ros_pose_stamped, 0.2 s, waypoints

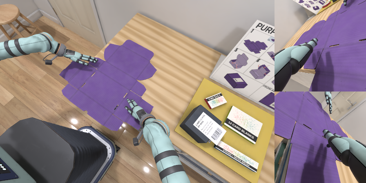R 444 -221 808, 5 10 -99, 47 87 11, 16, tips 46 88 62, 22 120 81, 4 112 100. L 498 183 809, -4 -21 -98, -69 72 -12, 24, tips 46 -87 63, 22 -121 81, 4 -127 88. Base. Camera 328 -293 1440, 32 20 -93, 56 -83 1
right_pose: {position: {x: 0.4435, y: -0.2209, z: 0.8085}, orientation: {x: 0.245, y: 0.968, z: 0.056, w: 0.014}}
right_gripper: {position: 0.0158}
right_thumb: {thumb_x: 0.0462, thumb_y: 0.0876, thumb_z: 0.0622}
right_index: {index_x: 0.0221, index_y: 0.1201, index_z: 0.0814}
right_middle: {middle_x: 0.0042, middle_y: 0.1119, middle_z: 0.1002}
left_pose: {position: {x: 0.4977, y: 0.1834, z: 0.8091}, orientation: {x: 0.366, y: -0.925, z: 0.090, w: 0.058}}
left_gripper: {position: 0.0240}
left_thumb: {thumb_x: 0.0462, thumb_y: -0.0870, thumb_z: 0.0626}
left_index: {index_x: 0.0223, index_y: -0.1205, index_z: 0.0814}
left_middle: {middle_x: 0.0041, middle_y: -0.1267, middle_z: 0.0879}
base: {forward: 0.0000, left: 0.0000, turn_left: 0.000}

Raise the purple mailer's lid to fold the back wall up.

right_pose: {position: {x: 0.4712, y: -0.2358, z: 0.8203}, orientation: {x: 0.254, y: 0.965, z: 0.058, w: 0.015}}
right_gripper: {position: 0.0215}
right_thumb: {thumb_x: 0.0462, thumb_y: 0.0876, thumb_z: 0.0621}
right_index: {index_x: 0.0221, index_y: 0.1199, index_z: 0.0816}
right_middle: {middle_x: 0.0037, middle_y: 0.1260, middle_z: 0.0891}
left_pose: {position: {x: 0.4519, y: 0.1575, z: 0.8055}, orientation: {x: 0.384, y: -0.916, z: 0.105, w: 0.051}}
left_gripper: {position: 0.0249}
left_thumb: {thumb_x: 0.0463, thumb_y: -0.0869, thumb_z: 0.0627}
left_index: {index_x: 0.0230, index_y: -0.1204, index_z: 0.0812}
left_middle: {middle_x: 0.0034, middle_y: -0.1285, middle_z: 0.0854}
base: {forward: 0.0000, left: -0.0002, turn_left: 0.000}
